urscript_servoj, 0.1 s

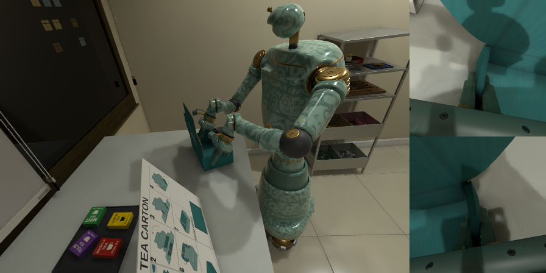R joints 36 13 -41 106 46 -114 -101, 531 -96 36, 57 2 -82, 3 -100 -1, 9. L joints 76 35 -91 111 65 -95 -68, 521 129 44, 57 3 -82, 3 -100 -1, 8. Torso joints 365. Base. Camera 673 800 631, -16 -82 -54, -95 27 -13
servoj([0.6353, 0.2313, -0.7123, 1.8503, 0.8089, -1.9960, -1.7606]) # right
rq_move(234) # right
servoj([1.3337, 0.6048, -1.5941, 1.9311, 1.1324, -1.6612, -1.1783]) # left
rq_move(235) # left
set_torso([0.365])
set_base([0.000, 0.000, 0.0000])

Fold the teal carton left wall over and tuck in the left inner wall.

servoj([0.6332, 0.2383, -0.7178, 1.8525, 0.8034, -1.9758, -1.7705]) # right
rq_move(239) # right
servoj([1.3338, 0.5979, -1.5947, 1.9269, 1.1334, -1.6634, -1.1754]) # left
rq_move(242) # left
set_base([0.000, 0.000, -0.0004])
